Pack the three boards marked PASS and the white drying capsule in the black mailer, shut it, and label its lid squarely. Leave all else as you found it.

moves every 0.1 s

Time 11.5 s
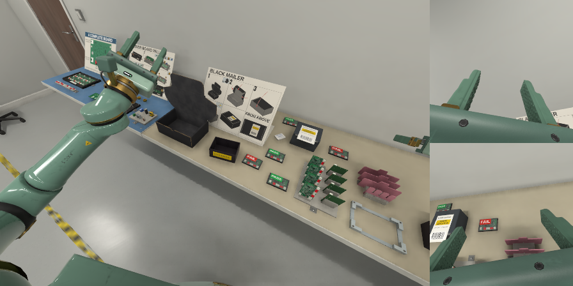C546 R656596343529557577593502464110e636553228 L459532373535461585584553490060e393587282

R468540491476492508500e498498515 L502521510482496526500
R465537490476489507500 L507522509481499522500
R463533490476486506500 L513523507480502518500
R460530489476484504500 L518525503479504515500
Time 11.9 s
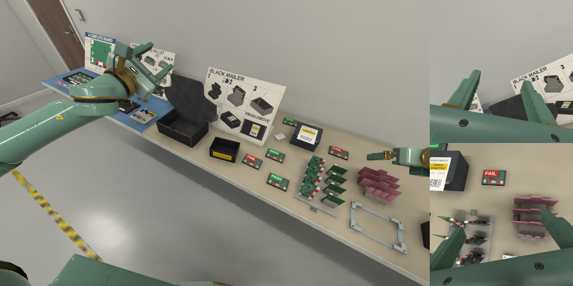C546 R640611339511583555598500481110e634553235 L462542377541498591565571473060e381564288

R457524488476481503500 L522526498479506514500
R458518488478479502500 L523527494479508513500
R474510493487486501500 L523527490479509512500
R491503498495495501500 L523526486479509512500
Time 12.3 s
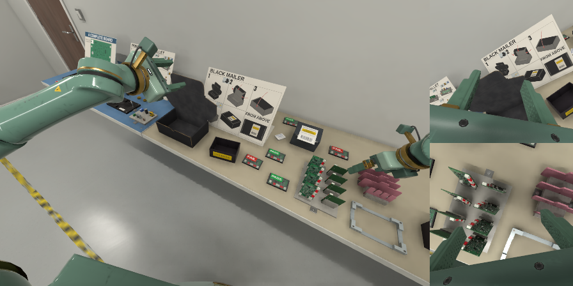C546 R627618334499594534600499504110e632555243 L472554374548533581547569445060e384556295

L523525481480510513500
L520524478480510513500
L516522476481511514500
L514520474481512514500
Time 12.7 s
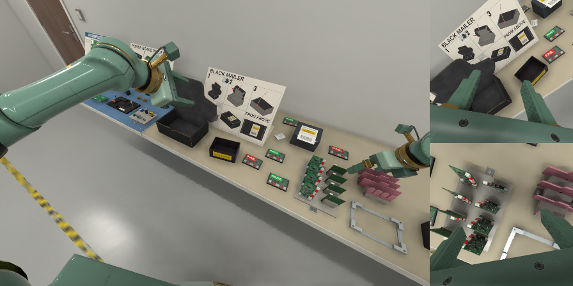C546 R627618335498594534600500505110e631555244 L480564365549564560523556421060e390552303

L511517472482512515500
L508515470482512515500
L505512468482512516500
L501508468483513516500
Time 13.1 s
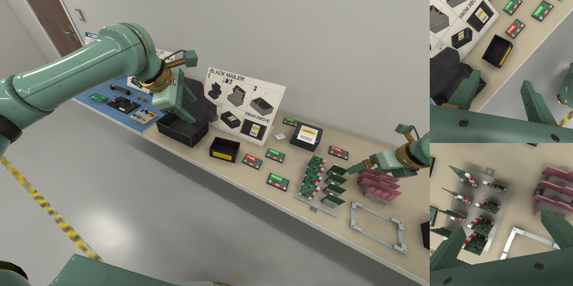C546 R627618335498594534600500505110e631555244 L483570352540586531497535407060e397546309

L497504468483513516500
L495501470484512515500
L496499481490508510500
hold
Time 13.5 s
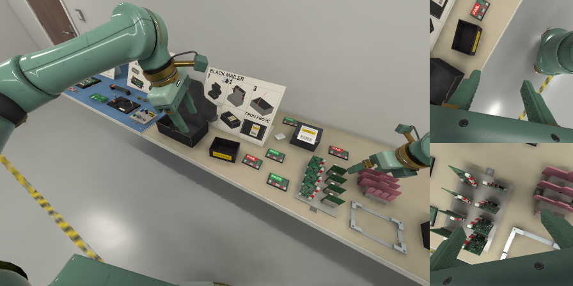C546 R627618335498594534600500505110e631555244 L482571342527596510478516404060e402539313

hold
hold
hold
hold
B501500500
